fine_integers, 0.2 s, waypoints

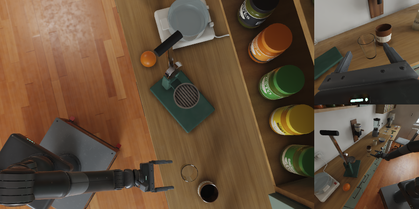R 367 -523 117, 53 -81 -26, -84 -55 0, 94. Camera 482 -384 1383, 9 4 -100, 50 -86 1
36678,-52281,11677,18626,-10030,14308,9400

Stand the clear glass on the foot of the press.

38126,-54566,10551,18625,-10029,14311,9400
